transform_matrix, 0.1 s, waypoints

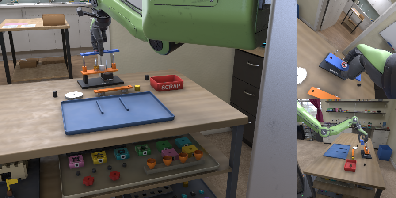R 640 -412 1005, -5 -6 -100, 81 -59 -1, 27, tips 15 25 124, 24 67 126, 6 67 125, -10 42 56. Base. Camera -135 445 1245, 51 -78 -36, -84 -54 -1
matrix: 0.585 0.809 -0.055 0.640 0.807 -0.587 -0.058 -0.412 -0.079 -0.010 -0.997 1.005; gripper: 0.027; thumb: 0.015 0.025 0.124; index: 0.024 0.067 0.126; middle: 0.006 0.067 0.125; ring: -0.010 0.042 0.056
base: 0.000 0.000 0.000

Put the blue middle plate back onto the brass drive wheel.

matrix: 0.579 0.814 -0.049 0.667 0.812 -0.581 -0.059 -0.435 -0.077 -0.006 -0.997 1.010; gripper: 0.013; thumb: 0.016 0.037 0.121; index: 0.023 0.060 0.124; middle: 0.006 0.062 0.123
